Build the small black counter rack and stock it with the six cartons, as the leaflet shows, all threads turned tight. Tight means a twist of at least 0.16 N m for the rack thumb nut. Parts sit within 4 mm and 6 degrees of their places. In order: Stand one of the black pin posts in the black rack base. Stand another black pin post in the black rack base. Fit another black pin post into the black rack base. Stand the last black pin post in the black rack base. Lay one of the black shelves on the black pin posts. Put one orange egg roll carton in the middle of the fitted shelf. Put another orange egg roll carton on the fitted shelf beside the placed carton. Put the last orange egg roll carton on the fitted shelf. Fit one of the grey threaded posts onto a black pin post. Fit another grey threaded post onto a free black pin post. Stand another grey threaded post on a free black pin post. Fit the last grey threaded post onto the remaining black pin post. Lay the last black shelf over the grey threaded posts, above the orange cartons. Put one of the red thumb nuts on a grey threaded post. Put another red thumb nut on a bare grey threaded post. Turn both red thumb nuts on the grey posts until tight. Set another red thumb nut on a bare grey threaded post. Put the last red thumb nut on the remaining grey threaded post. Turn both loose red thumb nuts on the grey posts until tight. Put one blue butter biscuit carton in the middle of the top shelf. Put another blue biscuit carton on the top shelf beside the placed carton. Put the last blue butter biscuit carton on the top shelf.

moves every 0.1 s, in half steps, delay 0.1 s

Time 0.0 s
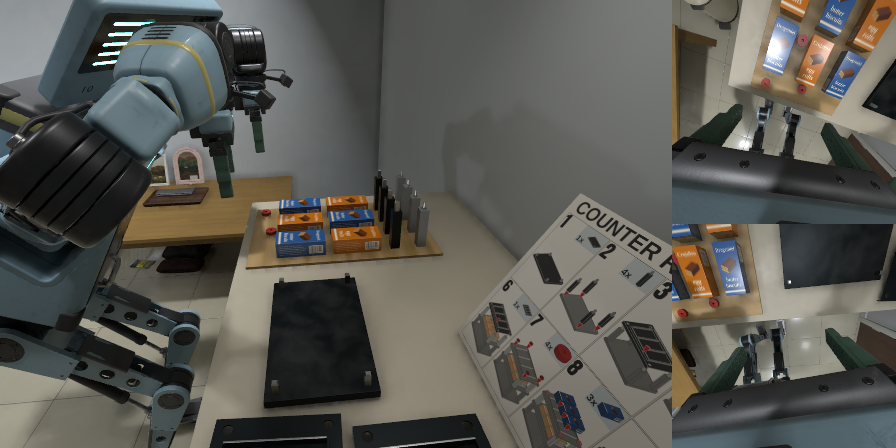C528 R451561401500600500524500403110e440529329 L452563469499600500522500403110e419522537

hold
R500494500e511510504 L500494500e507508499
R499482498e528524513 L499482498e517518498
R500468500e536524519 L500466500e520516496
R500454500e535514525 L500454500e517506493
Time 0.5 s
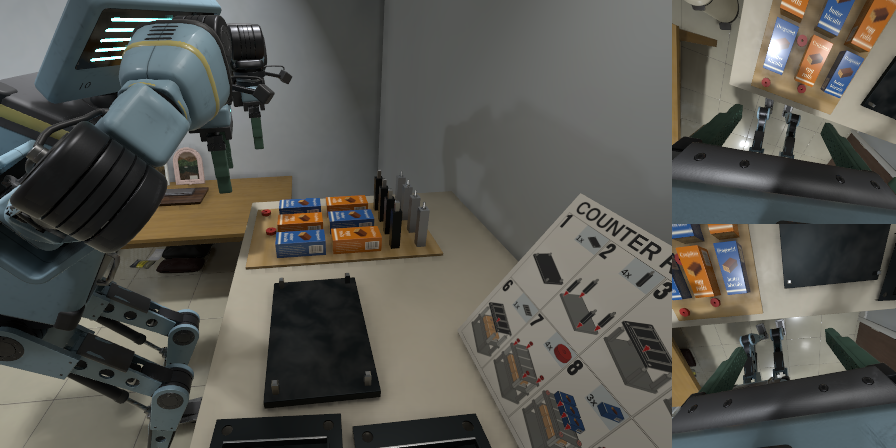C528 R451556401500600500524500403110e445533331 L452558469500600500522500402110e421525537

R499450498499500498500e520492520 L498450501502500499500e513492491
R500456500e504470507 L497454500e508484491
R498460501e496462501 L499460498e505482493
R500464500500500500500e494464500 L500464500e503482495
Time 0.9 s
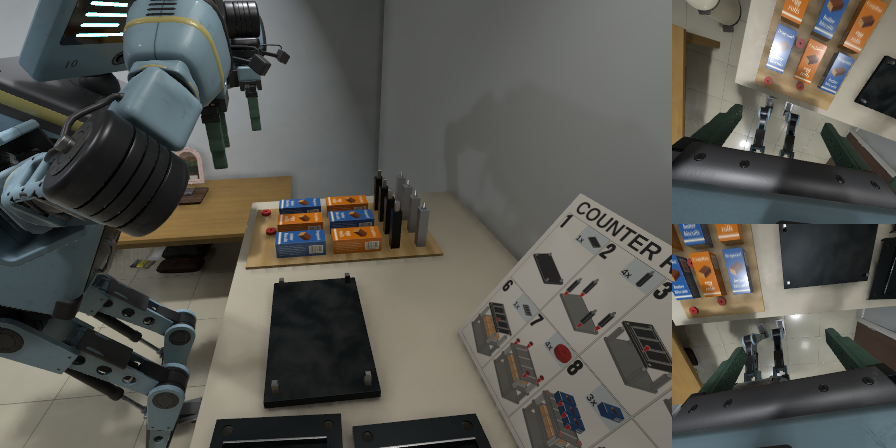C528 R451546401501600500524500403110e447528334 L451548469500600500522500402110e423522534

R500464500e494464500 L501466502e503480495
R500462500e494462500 L500464500e502478493
R500464500e493462498 L502466499e502480493
R503478500e493468495 L502478499498500501500e502488496
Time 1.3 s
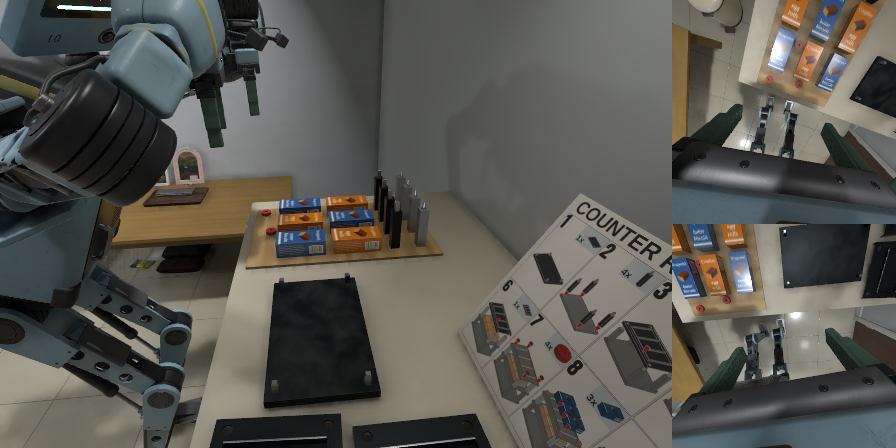C528 R451538401501600500524500403110e446519334 L451540469500600500522500402110e424517533

R503494500500500503500 L503496500e505504496
hold
L500504500501500502500
R500494500
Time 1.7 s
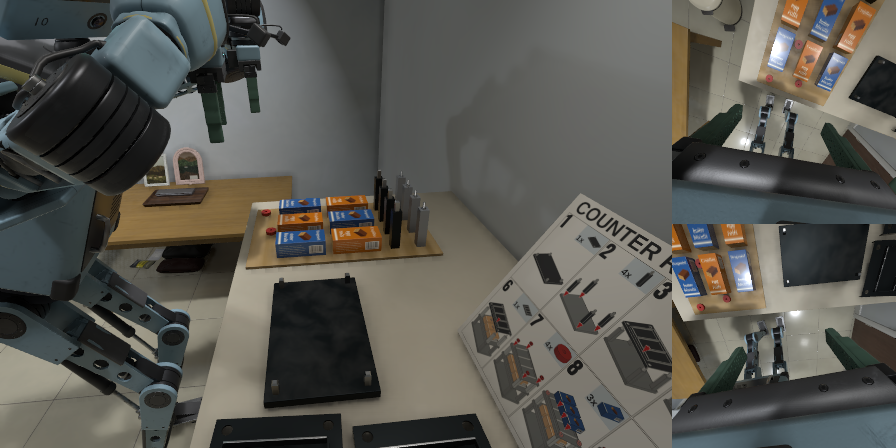C528 R451537401499600500524500403110e446518333 L452539469499600500522500402110e424518532

hold
hold
hold
L500500497497498500500
L498502491494496502500
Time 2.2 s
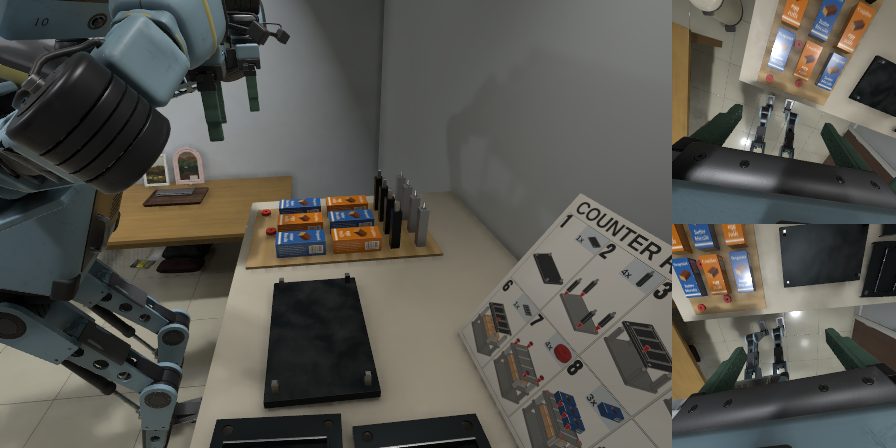C528 R451537401499600500524500403110e446518333 L452539469499600499523499403110e424518532

L495502486490496504500e500498506
L494502478487494503500e497498505
L492502475486490505500e498498504
L491504471484488509500e500502503
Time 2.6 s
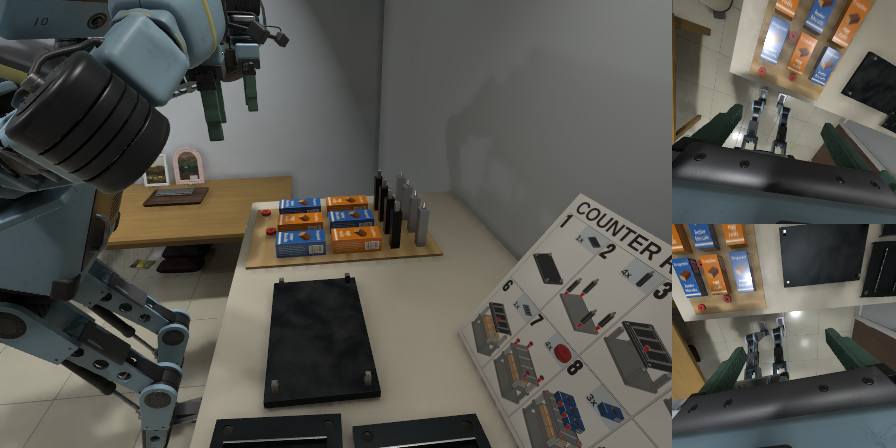C528 R451537401499600500524500403110e446518333 L450540464496599490528492404110e424518533

L489502467480488510500e498504507
L488498462477486513500e498504507
L486496459474482515500e498502507
L484494455471478518500e496506511
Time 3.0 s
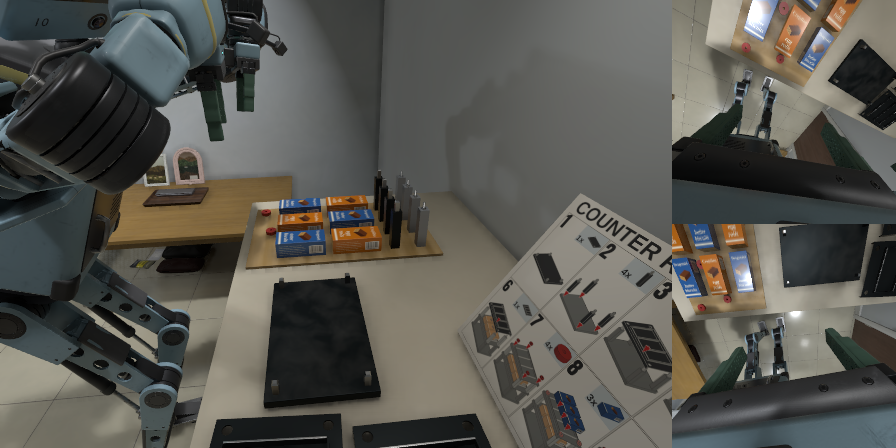C528 R451537401499600500524500403110e446518333 L448540456489595472540479411110e424519535

L485490452470476521500e496506511
L485484449469474525500e498504507
R500502500 L486478448467472529500e496506511
L489470448465470533500e495504512
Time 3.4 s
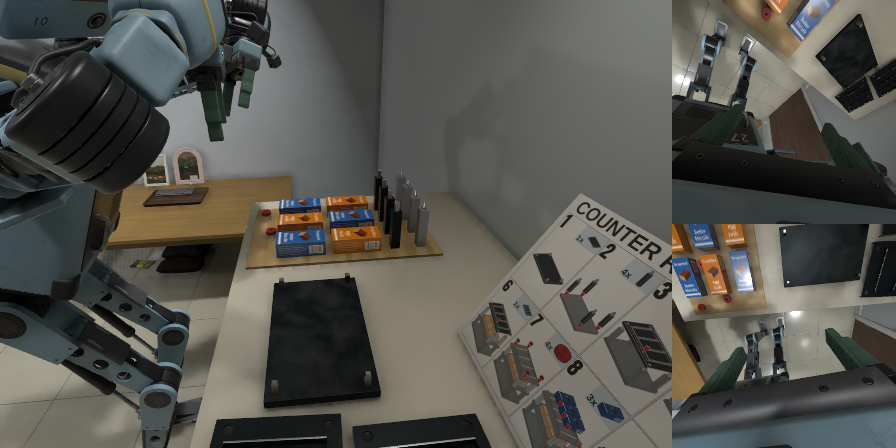C528 R451537401499600500524500403110e446518333 L444536445479583448562470427110e423520537

L492462448465468536500e495506512
L496454450463464540500e496508511
L503450455463462546500e495512515
L511444461463462551500e493510517
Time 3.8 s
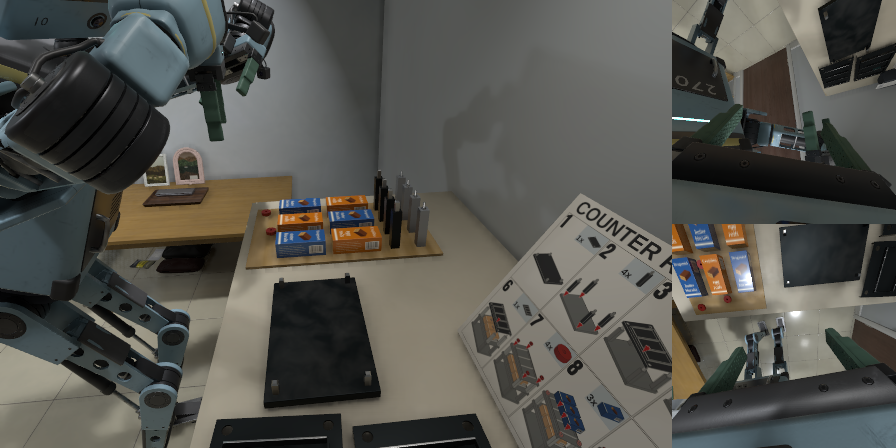C528 R451537401499600500524500403110e446518333 L443527434475558422587478456110e422522540

L521438466464462556500e495508512
L532436472462460560500e495508512
L544434480462458563500e490508519
L554438492462458566500e492512518
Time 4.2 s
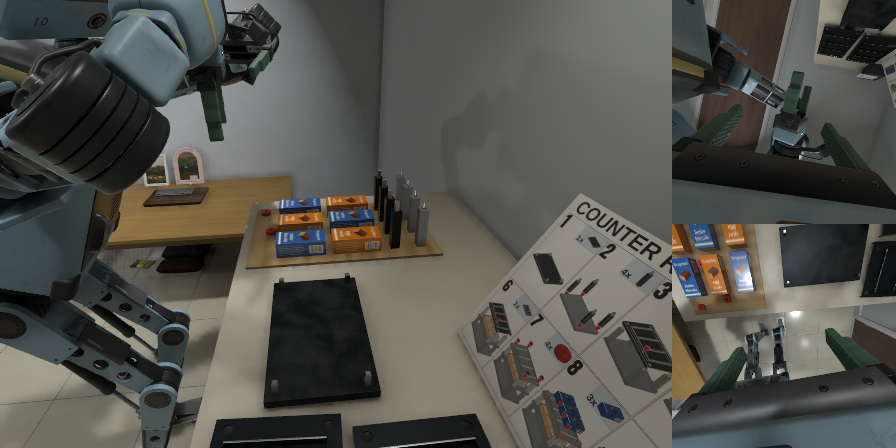C528 R451537401499600500524500403110e446518333 L450513428483523404598515487110e420523543

L566442503460458570500e493508514
L578448513461458574500e493510514
L589456525460460575500e493512514
L598468536457458575500e492510515
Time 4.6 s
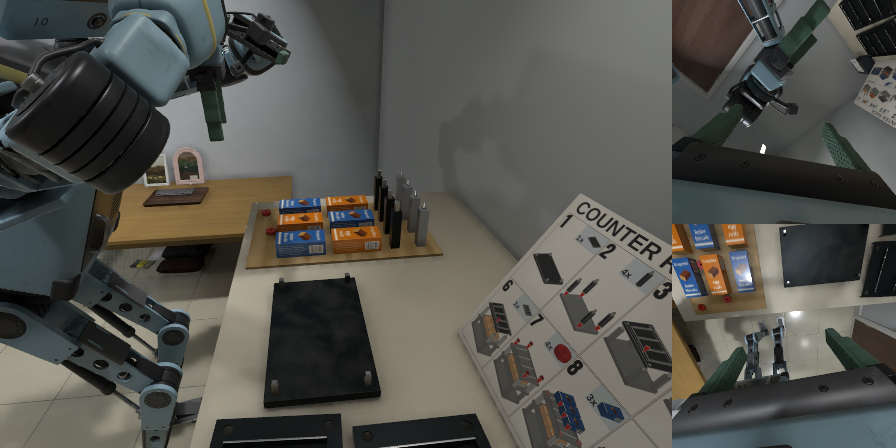C528 R451537401499600500524500403110e446518333 L467501430511492401576565503110e419525546

L603480548457458575500
L603494556457458575500
L603506566456458574500
L602520573454458572500
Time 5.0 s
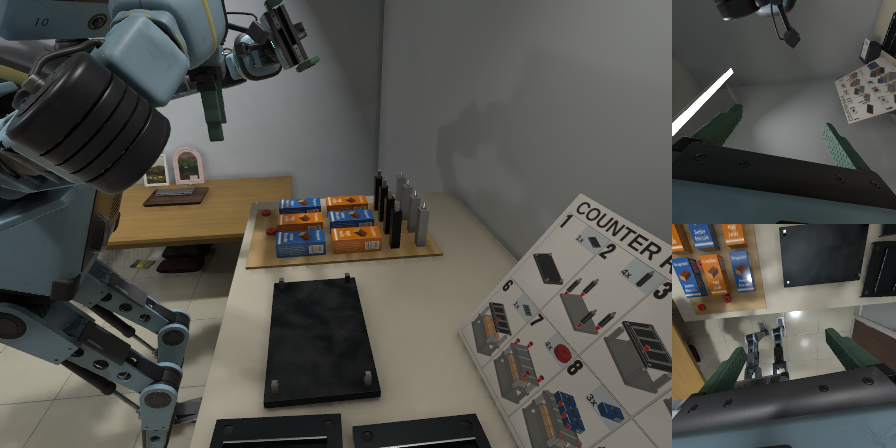C528 R451537401499600500524500403110e446518333 L490500442550480416527596493110e417527549

L596536578456458571500
L587550583456456568500
L575558586456456565500
L564564582456456562500e502506499
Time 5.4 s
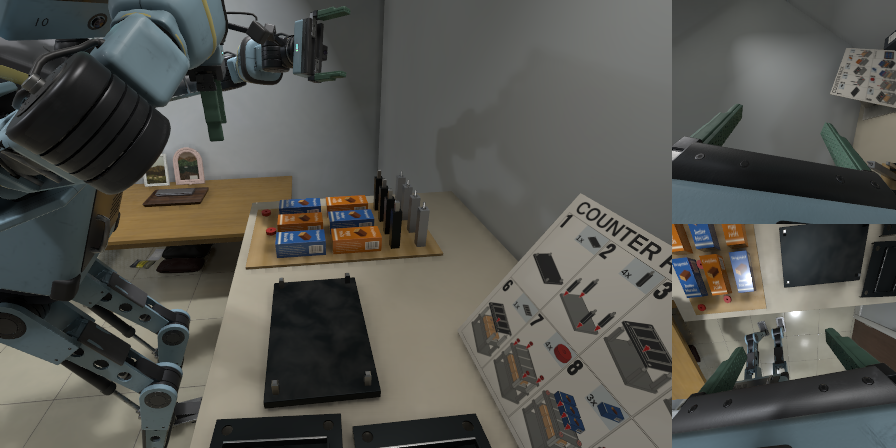C528 R451537401499600500524500403110e446518333 L510510460582492444482590461110e417530550

L552566577458456558500e503506497
L541566571463458554500
L531566563464458553500
L519558552466460549500
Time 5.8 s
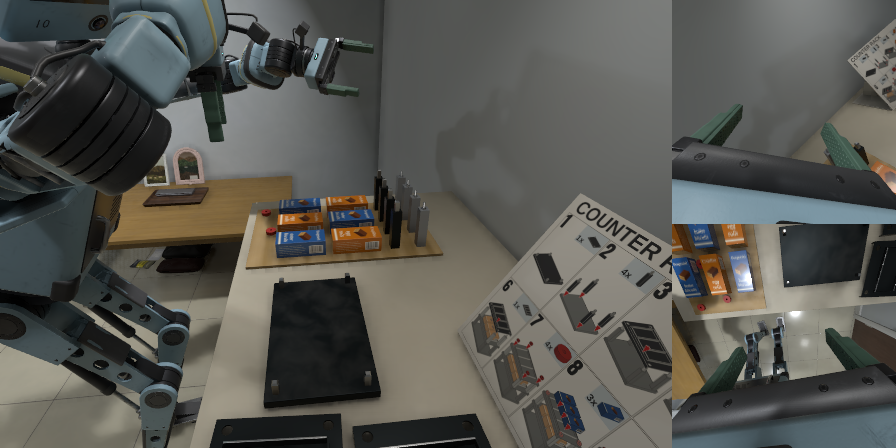C528 R451537401499600500524500403110e446518333 L519525476594518472467561429110e418531548

L510564545469462546500
L500562540470464545500e514514480
L492562534473466545500e513516481
L484562527476468542500e513512481
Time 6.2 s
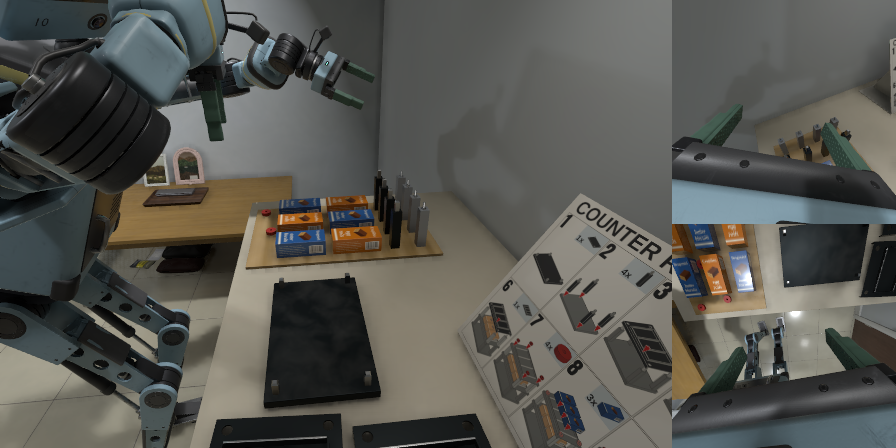C528 R451537401499600500524500403110e446517333 L520538485588547490473531409110e421534545

L476558521479470540500e509510486
L472548517482472537500e510506484
L470546511486476536500e510508484
L468540509487478533500e508508485
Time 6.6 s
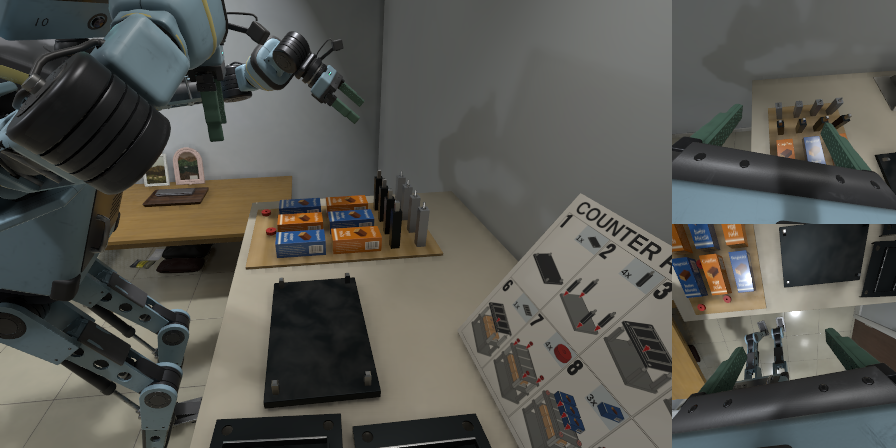C528 R451537401499600500524500403110e446518333 L514550489572570499487512402110e423536541

L470540508490480531500
L470528505491484526500
L470528502493486525500
L473520503494488521500
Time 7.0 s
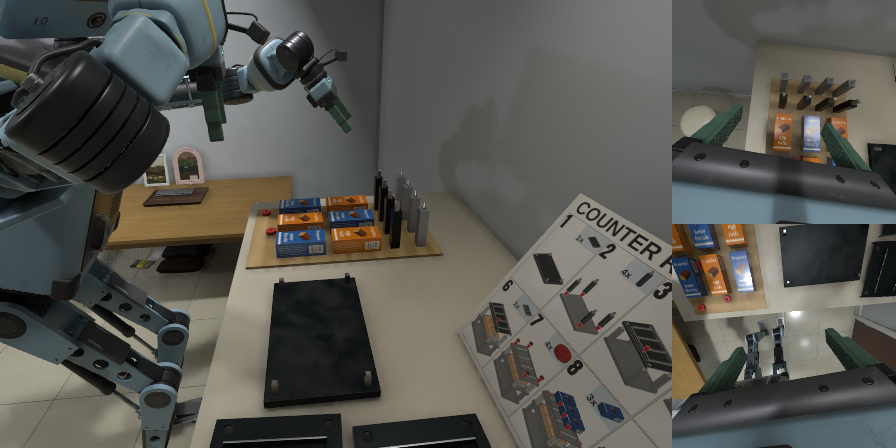C528 R451537401499600500524500403110e446517333 L507557490555584502499503400110e424537539

L477518501495490518500
L482514500496492514500
L486510499498494510500
L492506499498496507500
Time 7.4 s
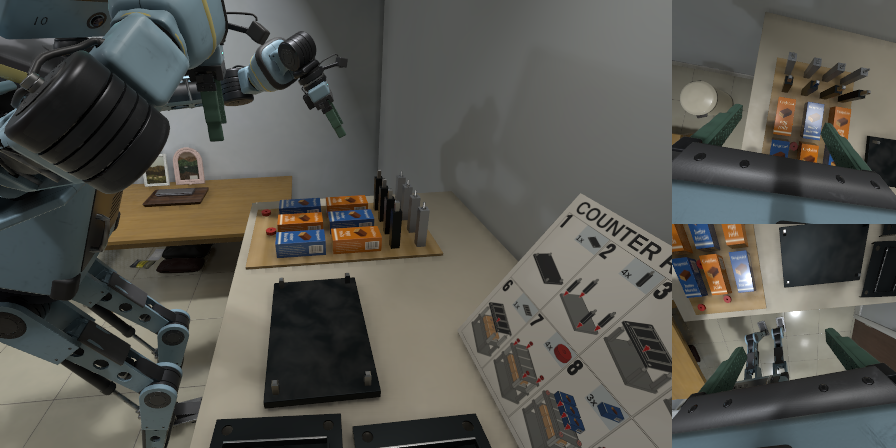C528 R451537401499600500524500403110e446517333 L503561490545589503505500400110e424538538

L494502500
L498500501500500503500
hold
hold
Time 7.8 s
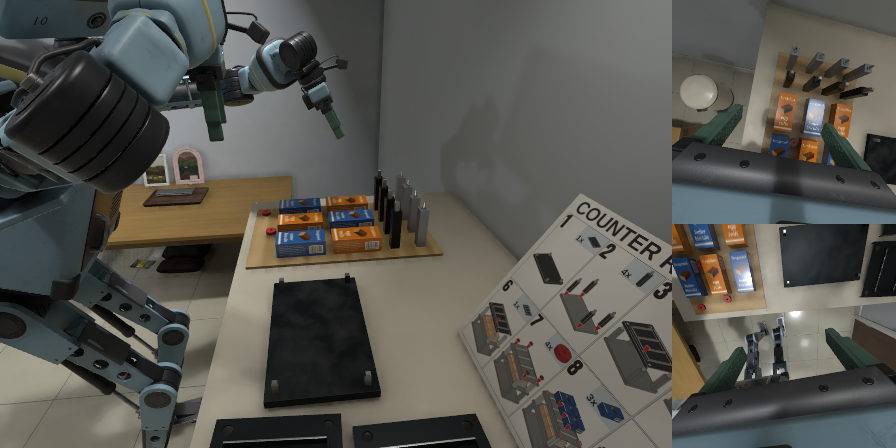C528 R451537401499600500524500403110e446517333 L502561490543590502506500400110e425537538

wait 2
R498502504501502502500
R497502508505504503500
R493504514508504506500
R490506519511508509500
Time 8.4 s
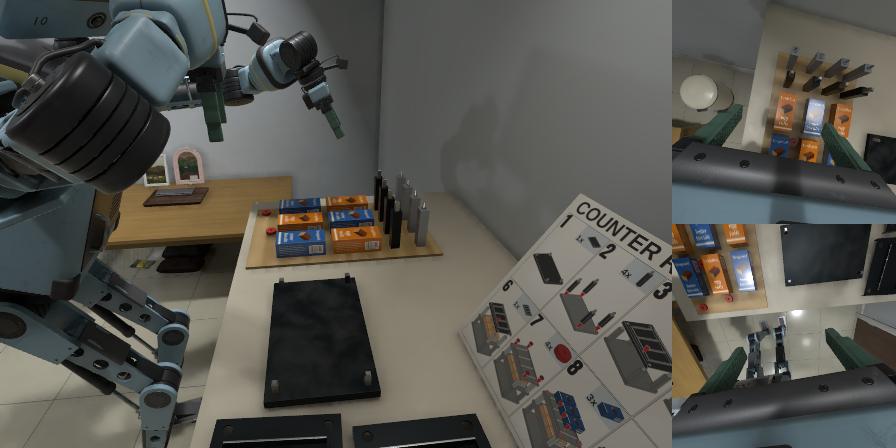C528 R451537403498600502522503402110e446518333 L502561490543590502506500400110e425537538

R488508526513510512500
R487508530516512515500
R485506534517516520500
R483504539520518523500
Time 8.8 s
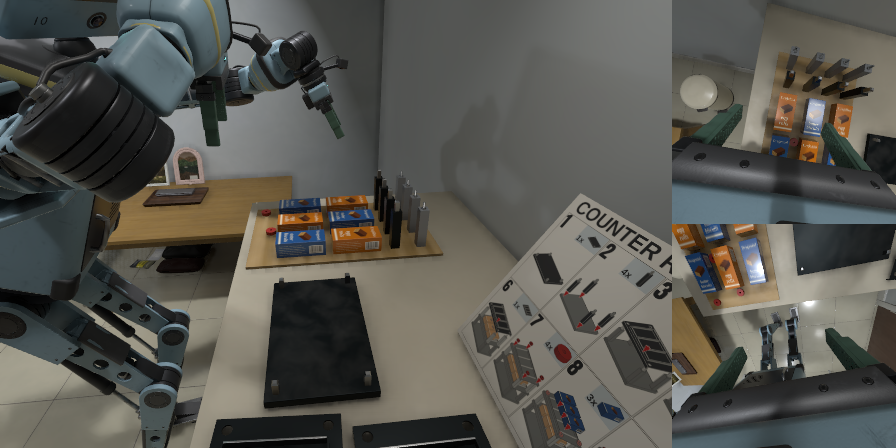C528 R448539409488598514512515402110e447521333 L502561490543590502506500400110e425537538

R480502544521520527500
R477498547522524531500
R478492551523528535500
R480486553523530538500
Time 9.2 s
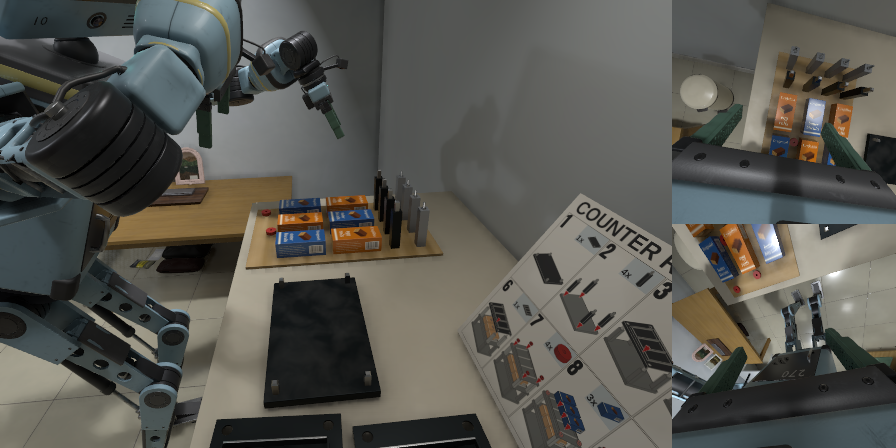C528 R443539419471590532490531405110e448525333 L502561490543590502506500400110e425537538

R484480554524532543500
R487474554524534548500
R492466555523538557500
R499458554522538561500
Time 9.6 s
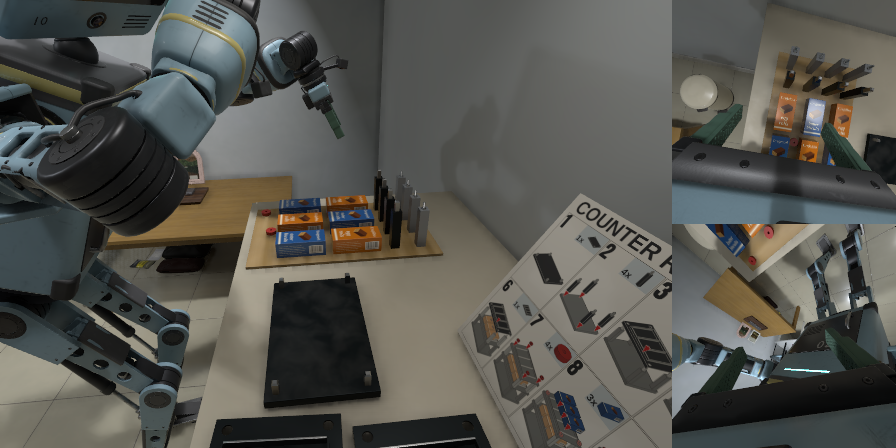C528 R440534431455569557455537419110e448531333 L502561490543590502506500400110e425537538

R511452552520540565500
R524448548520540571500
R537446542519540576500
R551446537518540580500
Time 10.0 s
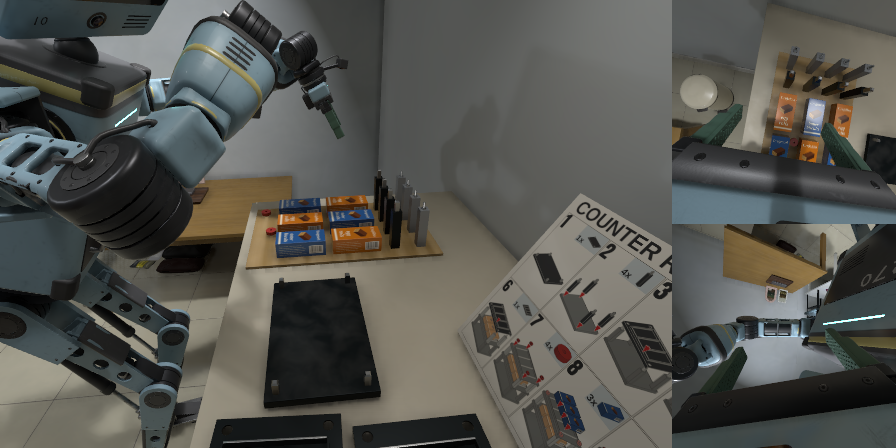C528 R443523442449532580419513443110e448538332 L502561490543590502506500400110e425537538

R569450530516540585500
R585456521516540590500
R598466512518538593500
R610478501518536596500
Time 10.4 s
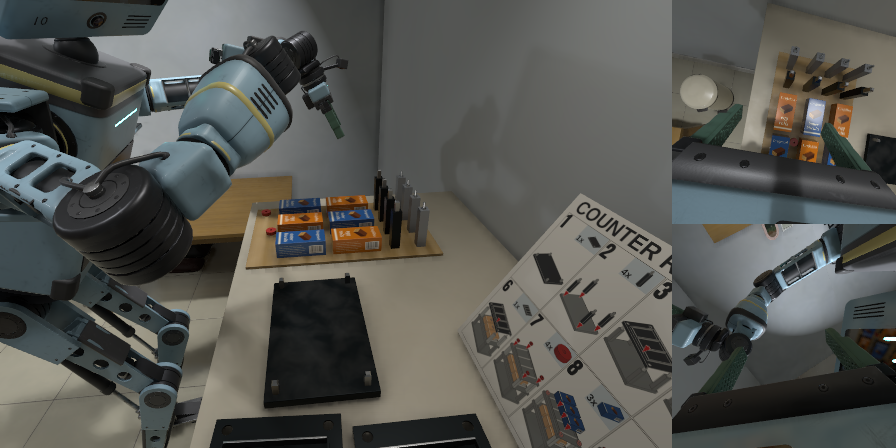C528 R460512448469493595414459468110e446545331 L502561490543590502506500400110e425537538

R624492492518536599500
R627504484519534598500
R626512480521532593500
R621514476524532591500
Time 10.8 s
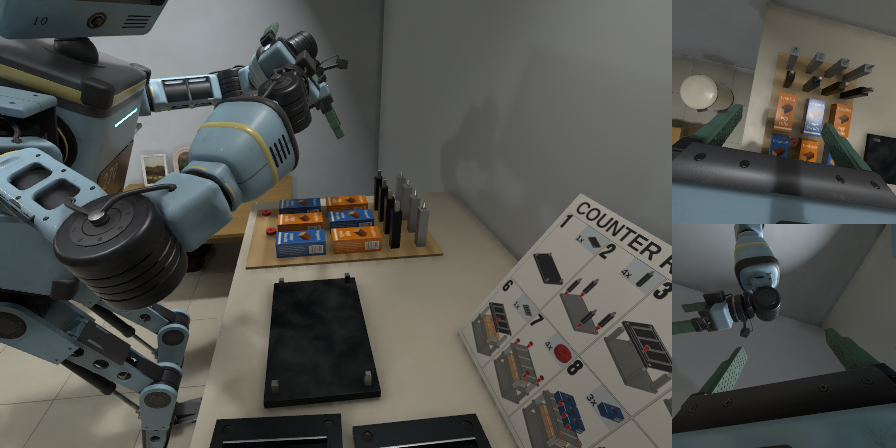C528 R487512446510470595458412477110e445551330 L502561490543590502506500400110e425537538

R610514480526530587500
R597512484523526581500
R586508488524524575500
R573510492524526572500e519480521
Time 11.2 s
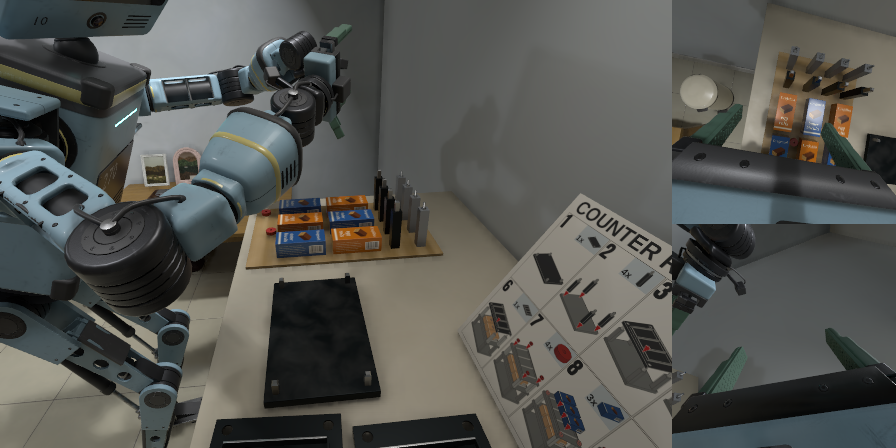C528 R511515441549473583513408463110e447551332 L502561490543590502506500400110e425537538

R561516494521524569500e519474521
R550522493520524568500e518472524
R540532491516524566500e516472521
R529540491513524563500e514472519
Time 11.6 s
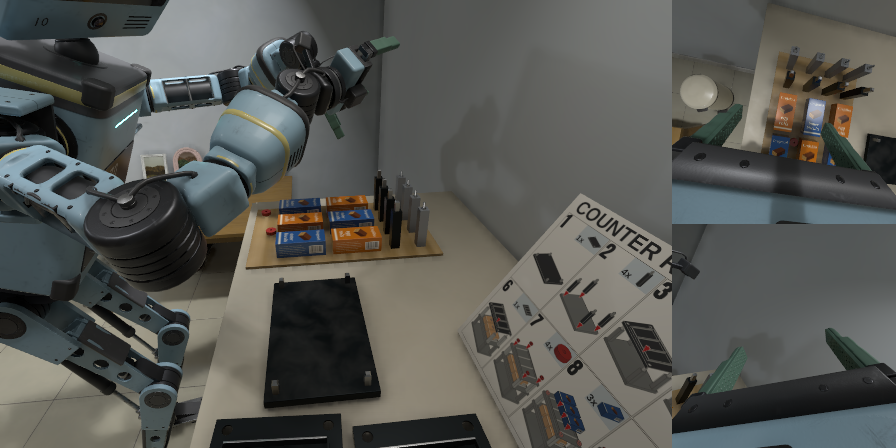C528 R524520440573494568548433444110e451546337 L502561490543590502506500400110e425538538

R520542490512526562500e514470522
R509544489509526559500e512470519
R499546487508526554500e509472516
R494550484504528553500e509474516
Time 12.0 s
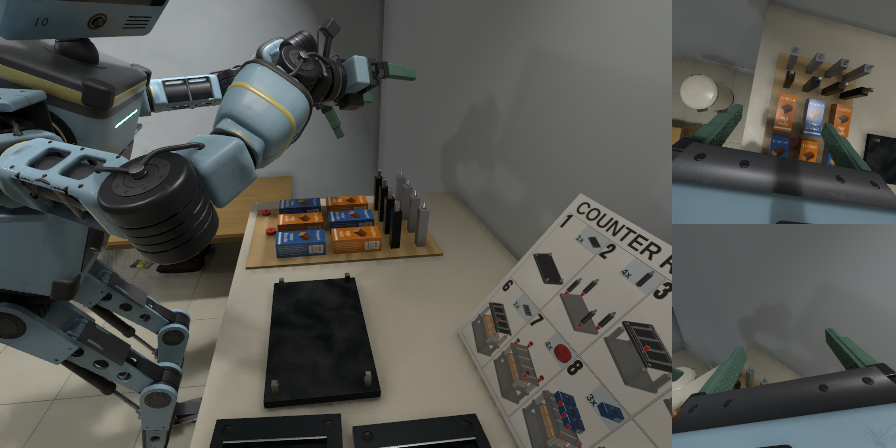C528 R527529437580525554559464428110e453540341 L502561490543590502506500400110e425538538

R487546482502528551500e509474519
R480548477501528547500e505478512
R479544473500528543500e504482510
R478548469500528543500e505490512
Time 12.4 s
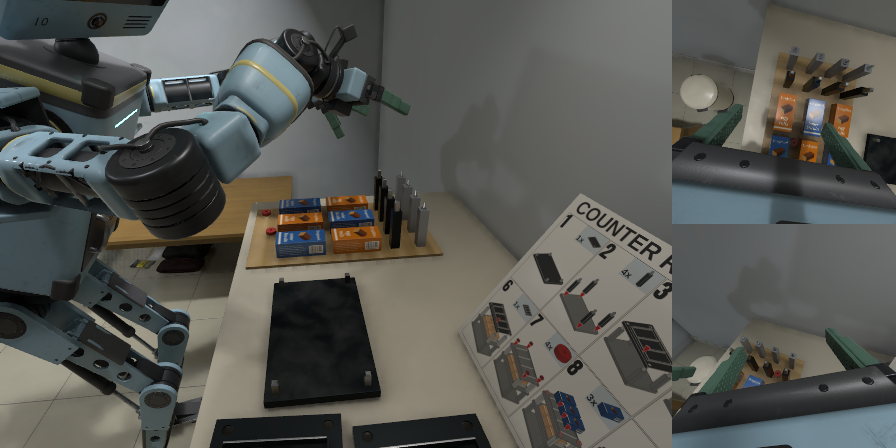C528 R524540432576553537551486415110e455535344 L502561490543590502506500400110e425538538

R477544467500528540500e502492506
R477548465498528537500e502492506
R477542465497528532500
R477540465497528530500
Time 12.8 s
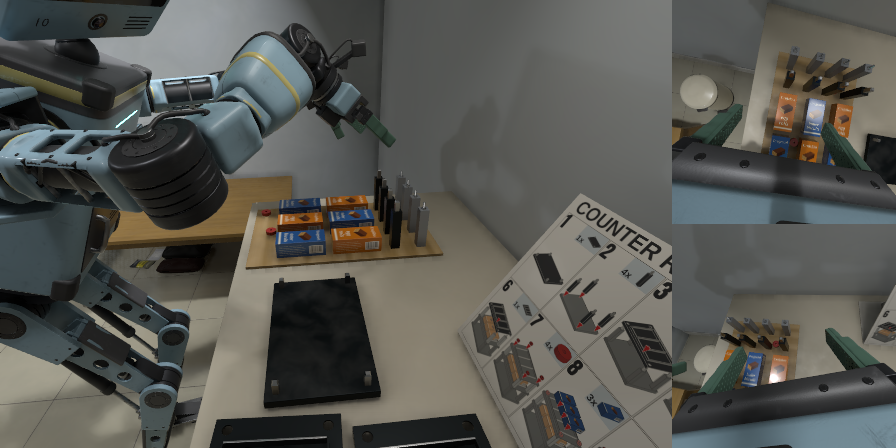C528 R519550425564574521533498406110e455533345 L502561490543590502506500400110e425538538

R478536466497524527500
R478532469497522524500
R481526472497520521500
R483520478496516517500
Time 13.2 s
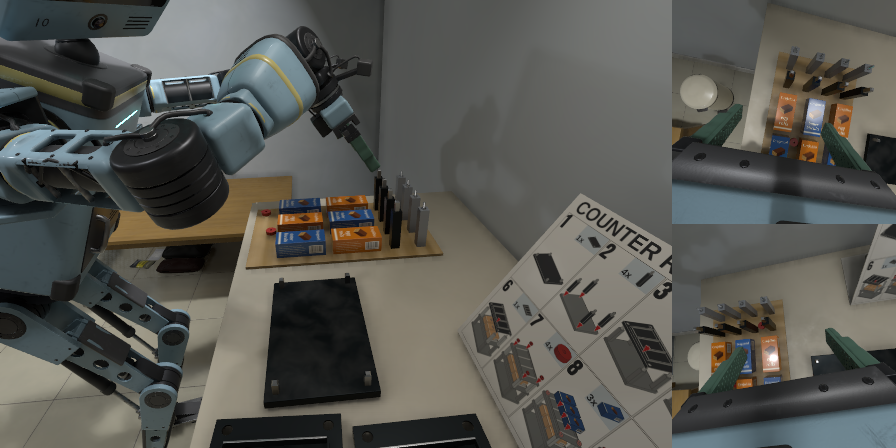C528 R513558417551585509515501401110e455534345 L502561490543590502506500400110e425538538

R488516484498512513500
R489512488498510510500
R493508492
R497502497498502501500
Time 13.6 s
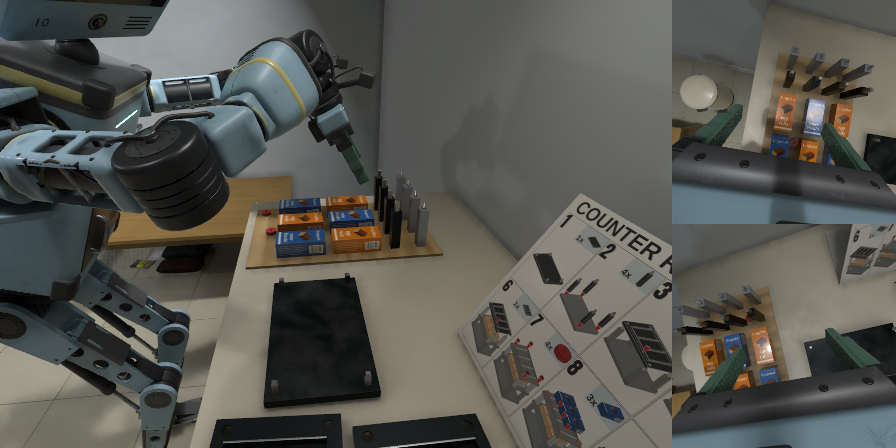C528 R511561414544590503506500400110e455535345 L502561490543590502506500400110e425538538

hold
hold
hold
R510526518500500500460 L518526487500500500460
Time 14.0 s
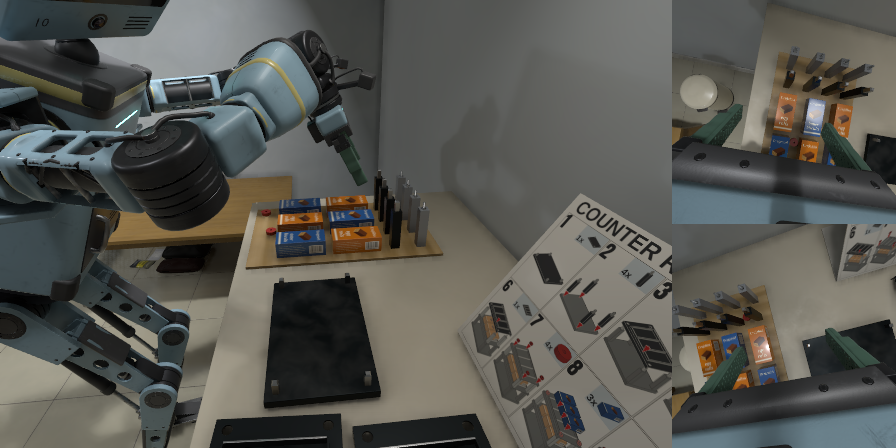C528 R511561414544590502506500400110e455534345 L502561490543590502506500400110e425538538

R523554535500500500460 L537554475500500500460
R534574547498500501460 L553574469500500500460
R536578553498500501460e515526551 L557576468500500497466
R530570549e513522548 L550570469
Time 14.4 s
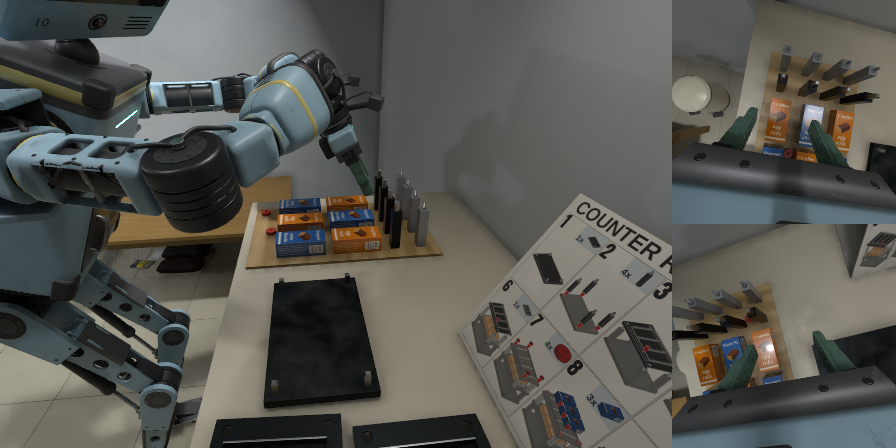C528 R517576423543590502506499400063e459540355 L512575484543590502506500400057e428543528

R523554538 L538554474
R513532521 L521530484500502500500
L507508496
hold
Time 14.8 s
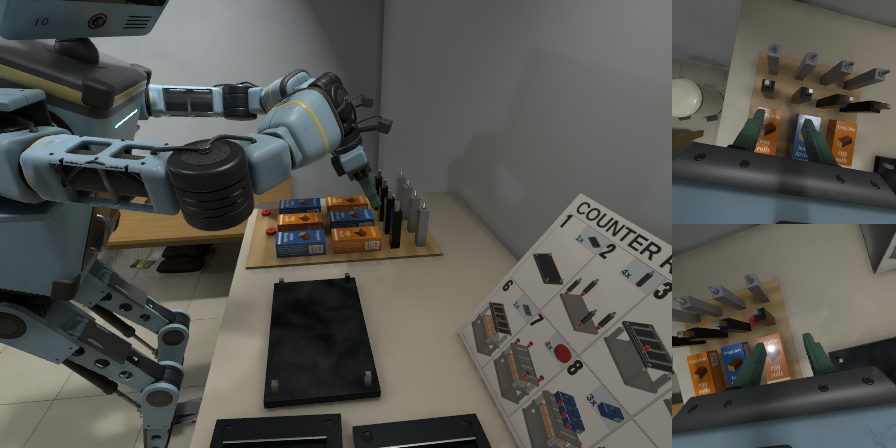C528 R520583428543590502506499400052e460543360 L518583481543590502505500400052e430546521

R498500501
B501500500
B510500503
B524499507
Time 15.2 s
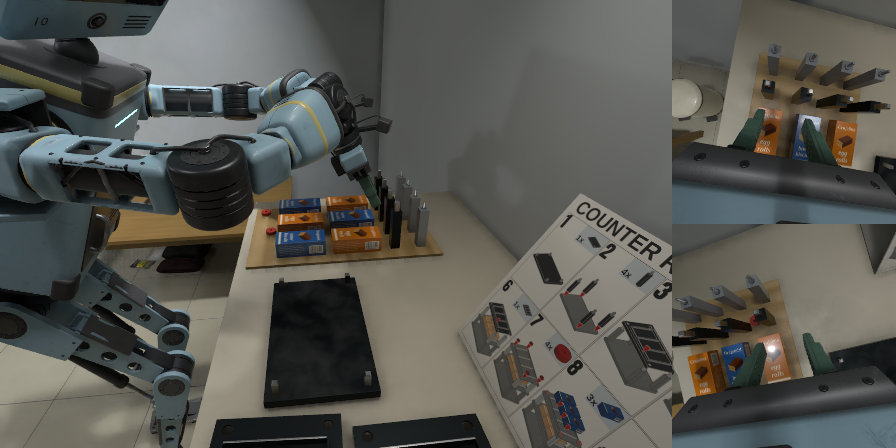C528 R521582429543590502506499400052e462543361 L518582481544590502505500400052e431546522

B536498510
B540499511
B533499510
B518499505
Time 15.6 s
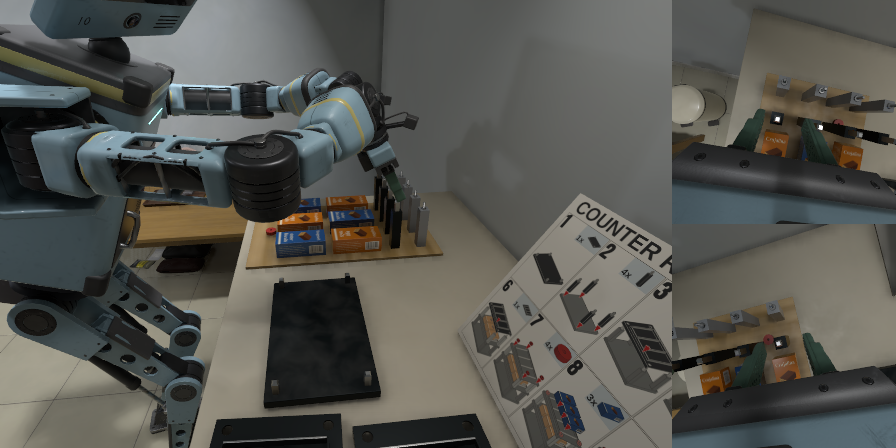C528 R539584439542591503509499400052e479543367 L535584491543590503508500400052e444546528

hold
R490492495
hold
hold
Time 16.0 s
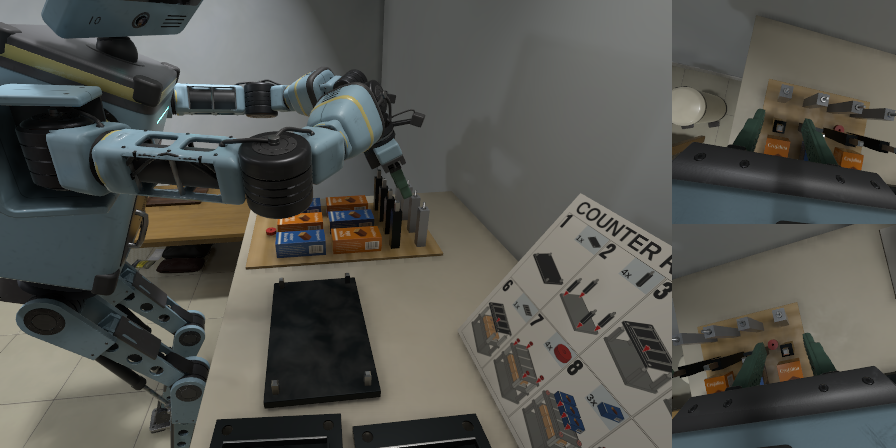C528 R537583438543590503509499400052e480543368 L533582490544590504508500400052e445546528

hold
hold
hold
R497530503 L496528498
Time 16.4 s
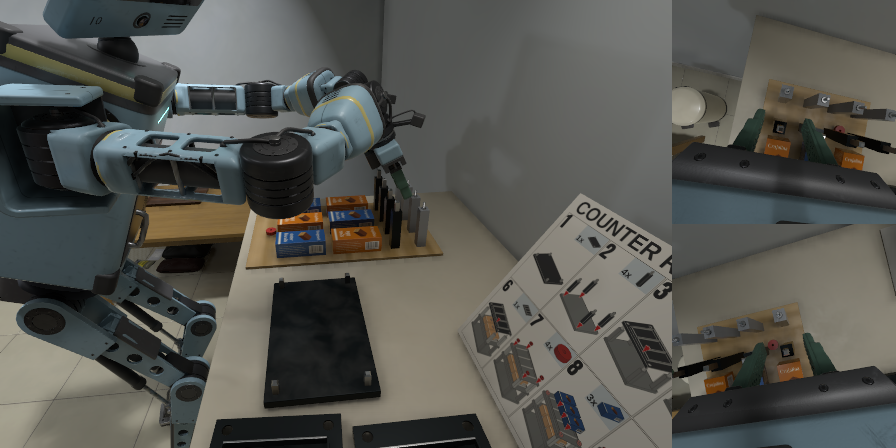C528 R538583438543590503509499400052e480543368 L534583490543590504508500400052e445546528

R495562504500498500500 L494562500501498502500
R497582503 L497582500
R501582502 L500582500
R500578500 L500576500
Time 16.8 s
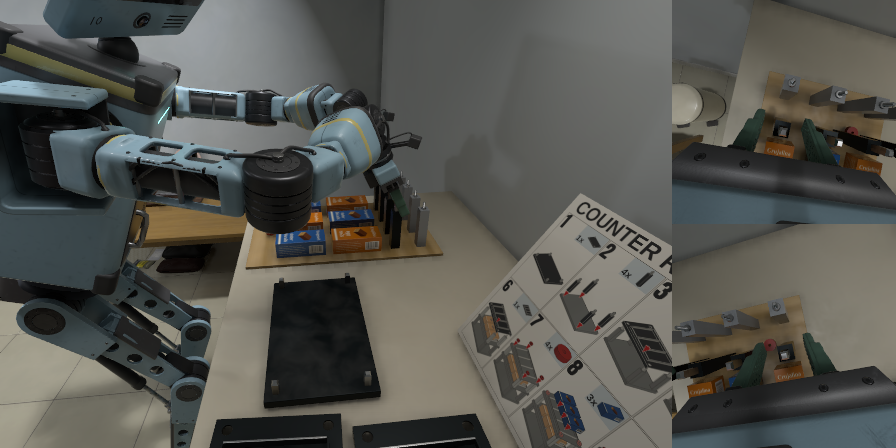C528 R537599439543590504510499401052e479552368 L533599490543590504509501400052e444555528

R500564500e496524501 L500562500
R500536500 L499536498
hold
L500500500
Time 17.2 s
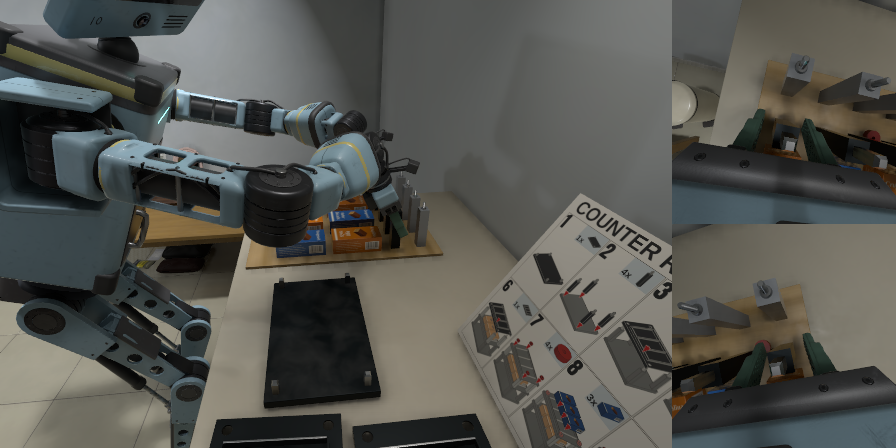C528 R537608439543590504510499401052e479555368 L533607490543590504509500400052e443559527

hold
R500500500500500500460 L500500500500500500460
R500500500500500500460 L500500500500500500460
R500500500500500500460 L500500500500500500460
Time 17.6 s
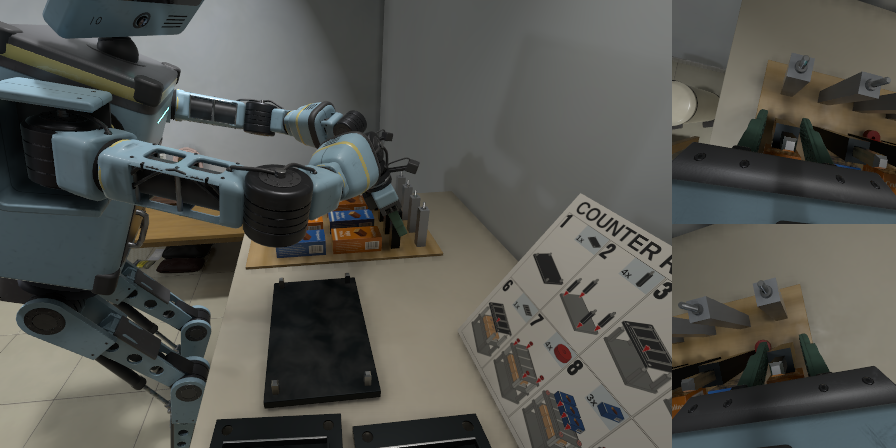C528 R537608439543590504510499401028e479555368 L533607490543590504509501400031e443559527

R500500500500500500472 L500500500500500500469
hold
hold
R500496500 L500494500
R500478500 L499472498
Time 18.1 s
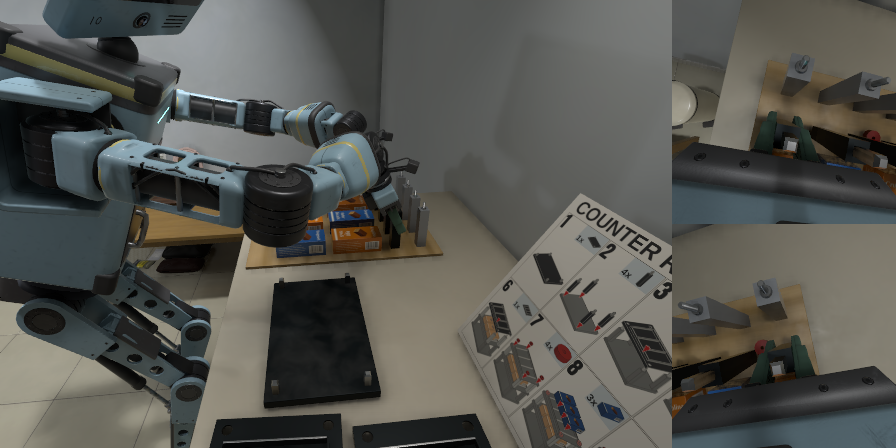C528 R537608439543590504510499401022e479555368 L533607490543590504509501400021e443559527

R500458497 L496444495e505470509
R496442490500498500500 L488424486500498500500e507458508
R491438481500496500500 L483416480500494500500
R488452460500492500500 L478412474500494500500
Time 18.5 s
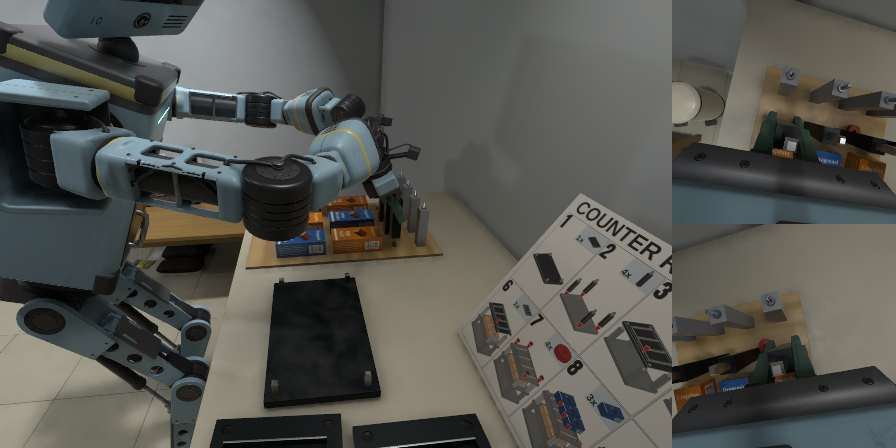C528 R537596437543590505512500401022e479550365 L531592488543590505511500401021e444551528

R481478439500488500500 L471422467498494501500
R481492426500486500500 L462454451500490500500
R479500425500486500500 L450492437500486500500
R478504426500486500500e465494424 L446522433500484500500e504514480
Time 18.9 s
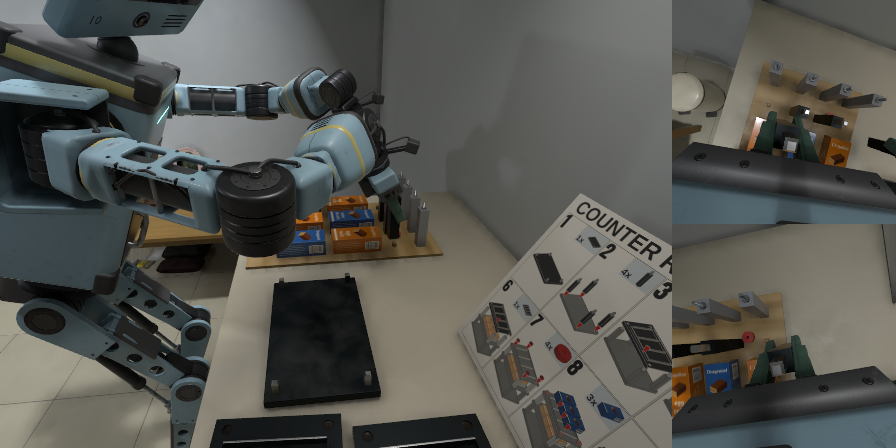C528 R532593422543590509522499402022e473549348 L522581477543590508519500402021e445548526

R479504428498486501500e463492428 L446536436500484500500
R480504432498486501500e462496435 L446540436500486500500
R481506436501488502500e460494439 L449538439498486501500
R484504445500490500500 L457532448498488501500
